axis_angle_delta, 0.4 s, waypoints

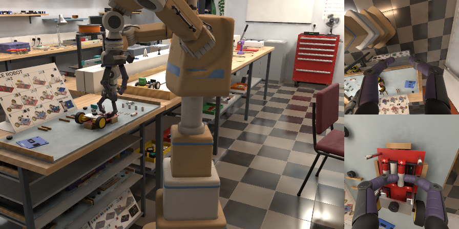R 421 -202 45, 20 -12 -97, -82 52 -24, 8, tips 0 -14 130, 0 11 131. L 308 308 301, 0 -1 -100, 63 78 0, 31, tips 0 24 146, 0 -23 147. Base. Camera 182 1412 588, -6 -95 -32, -100 6 2

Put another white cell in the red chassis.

right position: 0.0 0.0 -0.1; rotation: 0.09 -0.94 -0.33 0.5; gripper: 0.5; thumb: 0.0 0.0 -0.1; index: 0.0 0.0 0.0
left position: 0.0 0.0 0.0; gripper: 3.1; thumb: 0.0 0.0 0.0; index: 0.0 0.0 0.0
base: 0.0 0.0 0.0
